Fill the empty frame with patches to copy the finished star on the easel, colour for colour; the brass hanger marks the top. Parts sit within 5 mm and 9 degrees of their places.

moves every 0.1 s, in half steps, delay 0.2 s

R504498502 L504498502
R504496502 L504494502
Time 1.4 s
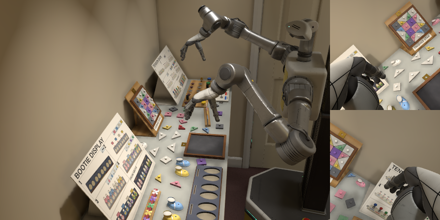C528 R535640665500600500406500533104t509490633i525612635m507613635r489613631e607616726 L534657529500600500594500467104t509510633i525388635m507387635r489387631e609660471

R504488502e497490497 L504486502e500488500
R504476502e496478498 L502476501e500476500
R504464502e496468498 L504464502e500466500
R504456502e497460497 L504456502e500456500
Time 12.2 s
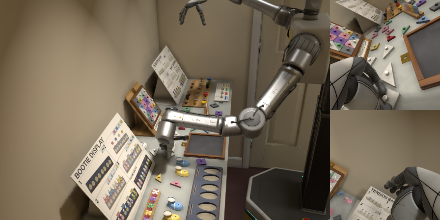C528 R536590665495600502406495533104t509490633i525612635m507613635r489613631e608566727 L495717547500600506510506401011t517469622i518430624m507453580r490457571e581657510

hold
L502500501t500500501i500501500
L502502501t500496501i500505500
Lt500496501i500505500
L504502502t501495500i501506500
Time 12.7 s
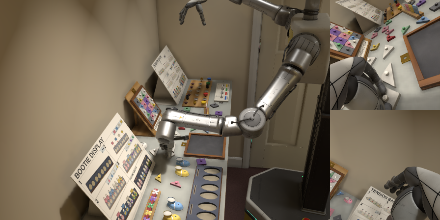C528 R536590665495600502406495533104t509490633i525612635m507613635r489613631e608566727 L496717547500600506510506401010t517468622i518430624m507453580r490457571e581657510

Lt501495500i501506500
Lt501495500i500501500
Lt501496500
Lt500499499i500502499
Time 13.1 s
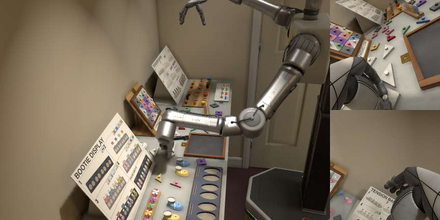C528 R536590665495600502406495533104t509490633i525612635m507613635r489613631e608566727 L496717547500600506510506401000t518462622i519437624m507453580r490457571e581657510

L504496502t500498499i501505498m500500497r500499498
L504476502r500500497
L507452505499504502500i500503499m500500496r500500497
L522444520499516502500t500498500m500500497r500500497
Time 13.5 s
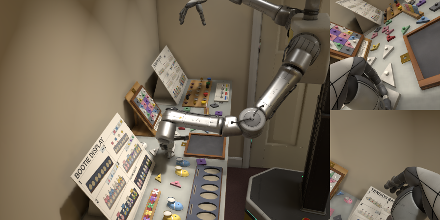C528 R536590665495600502406495533104t509490633i525612635m507613635r489613631e608566727 L496716547500600506510506401000t518461622i519437623m507453578r490456570e581656509

L540448539500530500500
L564460564501550498500i500502500r499499499
L582472583501566498500t500498499
L592488594501574498500
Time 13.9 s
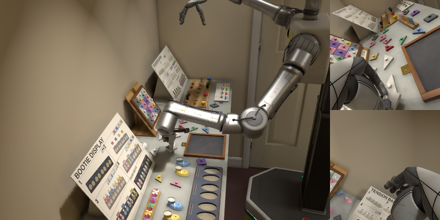C528 R536590665495600502406495533104t509490633i525612635m507613635r489613631e608566727 L501706553500600505494505400000t518461622i519437623m507453575r490456566e581654507

L594502595501574498500
L588512588501570498500
L576516576501560498500r500500501
L553522553499542497500t500499500m500500501
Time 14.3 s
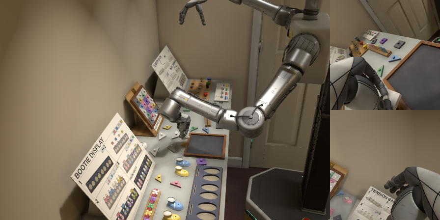C528 R536590665495600502406495533104t509490633i525612635m507613635r489613631e608566727 L520705572502600505445505417000t518461622i519437624m507453575r489456566e579657512

L529524530501522498500
L512514512501510498500
hold
L504498502500500500500
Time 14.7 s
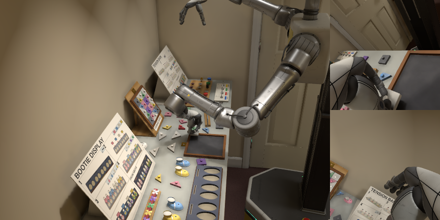C528 R536590665495600502406495533104t509490633i525612635m507613635r489613631e607566727 L530710581504600504425505434000t518461622i519437624m507453575r489456567e578660517

hold
L502498501
L500504500
L500512500500502500500
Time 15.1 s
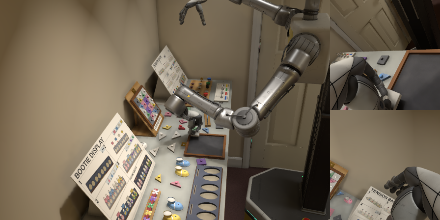C528 R536590665495600502406495533104t509490633i525612635m507613635r489613631e608566727 L530710581504600504425506434000t518461622i519437624m507453575r489456567e578660517

L502514501
L502512501
L503510503
L503508503
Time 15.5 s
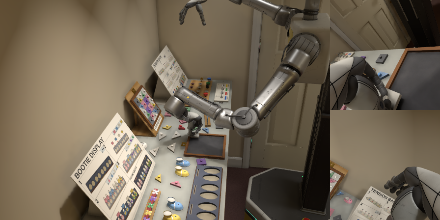C528 R536590665495600502406495533104t509490633i525612635m507613635r489613631e608566727 L530713581504600504424506435000t518461622i519437624m507453575r489456567e578661518

L500506504
L500506504
hold
hold
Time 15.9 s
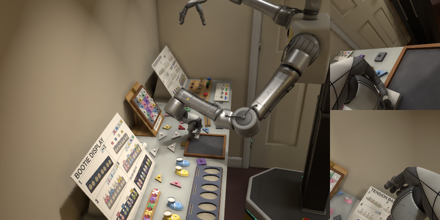C528 R536590665495600502406495533104t509490633i525612635m507613635r489613631e608566727 L529715582504600504424506435000t518461622i519437624m507453575r489456567e578661519

L502498501t499499499i500501499
Li500501500
Lt500501500i500499500
hold
Lt500501500i500499500
L502494501t500501500i500498500
L502476501t499503500i499496500
L502458501500496500500t499506500i499493500m500500501r500500501
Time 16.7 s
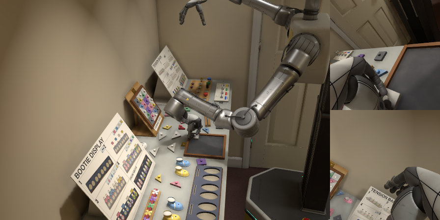C528 R536590665495600502406495533104t509490633i525612635m507613635r489613631e608566727 L529715582504600504424506435002t517463622i519436624m507453576r489456567e578661519

L496452505500484500500t499507500i499493500m500500502r500501503
L487458505500468500500m500500502
L475468509500450500500m500500503r500501502
L468478513500434500500r500500501
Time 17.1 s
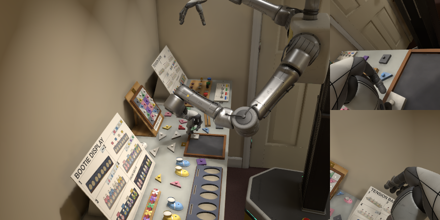C528 R536590665495600502406495533104t509490633i525612635m507613635r489613631e608566727 L528707582504600504430506429012t516469622i518429624m507453577r489456569e578659516

L465486515500424500500
L464494513502422501500r500500501
L464498513501422503500
L463500515501422503500
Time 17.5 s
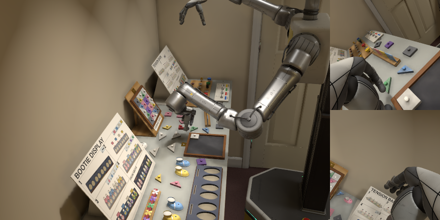C528 R536590665495600502406495533104t509490633i525612635m507613635r489613631e608566727 L520703585502600505472505404014t516471622i518427624m507453579r489457571e583662513

L463504515501422503500
L463512515501422503500e533548525
L468522514501428503500e533554540
L473528512498438504500
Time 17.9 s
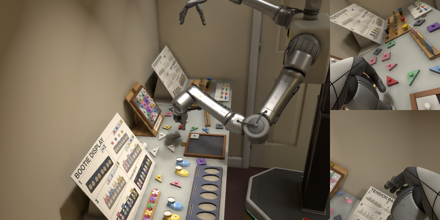C528 R536590665495600502406495533104t509490633i525612635m507613635r489613631e608566727 L512704587500600505529505404014t516471622i518427624m507453579r489457571e590670514

L483536510498458504500
L492538508498478504500
L499526502499490502500
hold
